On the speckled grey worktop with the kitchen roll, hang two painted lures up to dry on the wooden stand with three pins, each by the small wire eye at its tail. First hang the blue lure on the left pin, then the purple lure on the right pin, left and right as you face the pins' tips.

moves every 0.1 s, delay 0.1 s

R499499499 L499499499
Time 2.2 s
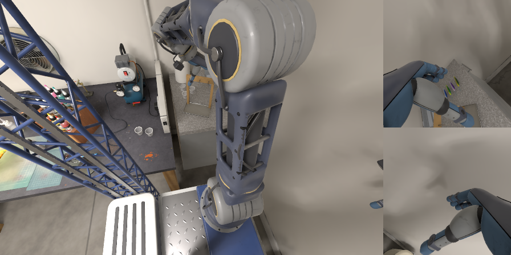C554 R633608271500600500598500521081t513490603i518589604m503590605r489590602e555520217 L511592371500600500402500479081t513510603i518411604m503411605r489410602e520523300

hold
Li501500500r500509501
Lm501500500r500536496
Li502500500m502500500r502553473
Lr502542457
Lr502519463
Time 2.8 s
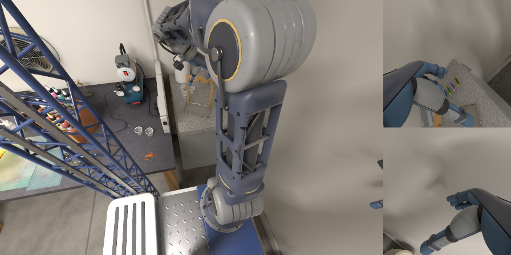C554 R633608271500600500598500521081t513490603i518589604m503590605r489590602e555520217 L511592371500600500402500479081t513510603i519411604m504411605r489448595e520523300

hold
hold
L500499500500499500500t500499500i500501500m500501500r500499496
L507499503500496501500t500488501i500515501m500512500
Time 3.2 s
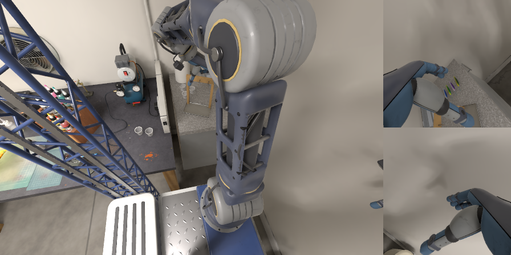C554 R633608271500600500598500521081t513490603i518589604m503590605r489590602e555520217 L511592371500600500402500479081t513511603i520411604m505411605r491467559e520523300

L515498506501492502500t500486501
L524497503501488503500t500486501i500512500m500512500
L531496499502484505500t500488500i500511500m500512500
L534497496502482506500t500487500i500512500m500512500
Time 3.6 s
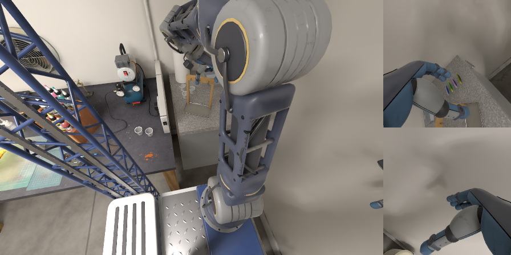C554 R633608271500600500598500521081t513490603i518589604m503590605r489590602e555520217 L517591373497600500405497469060t513497605i520426605m505423605r491466556e523522296

L534499495502482507500t500487500i500511500m500512500
L533502497503482506500t500496500i500505500m500505500
L532505500503482506500t500497500i500503500m500505500
L531509504503482506500t500498499i500502499m500502499
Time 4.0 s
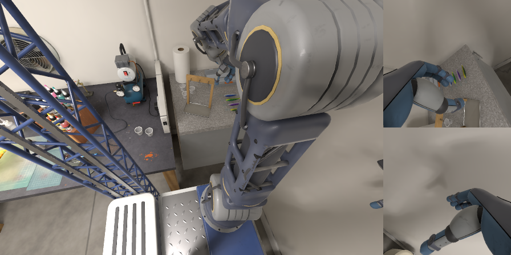C554 R633608271500600500598500521081t513490603i518589604m503590605r489590602e555520217 L531591372487599501417490445034t513484605i520439605m505436605r491466556e527519283

L529512507503482505500t501487497i499507498m500507498r500500498
L527515512504482504500t500496499i500503499m500502499r500500499
L525518516504483503500t501489498i500506500m500506499r500500498
L522520519503484502500t499505501i501497501m500499501r500500501
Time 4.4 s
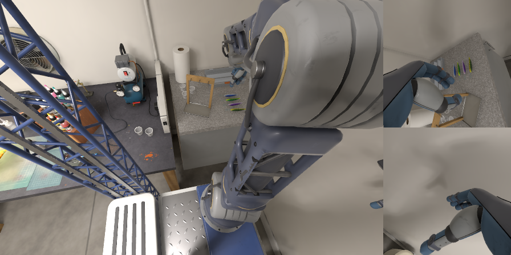C554 R633608271500600500598500521081t513490603i518589604m503590605r489590602e555520217 L544597375478598501436487424021t513476603i519444604m505442604r491466555e530519281

L519521522503485501500
L518524526503485500500
L517527529503485499500t500503501
L515530534503485499500
